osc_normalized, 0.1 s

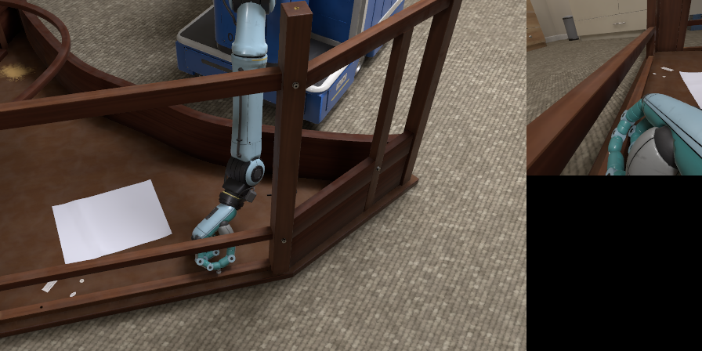R 971 313 48, 42 49 -76, 76 -65 0, 0, tips 19 46 127, 25 59 127, 8 52 76, -12 49 68, -26 49 61. Camera 1667 823 1287, -60 -34 -72, -51 86 2

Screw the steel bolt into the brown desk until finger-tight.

[0.001, -0.005, -0.003, 0.000, -0.003, -0.166, 1.00, -0.003, -0.019, 0.012, -0.002, 0.015, 0.010, 0.000, 0.000, 0.000, -0.001, 0.003, 0.007, -0.002, -0.001, 0.008]
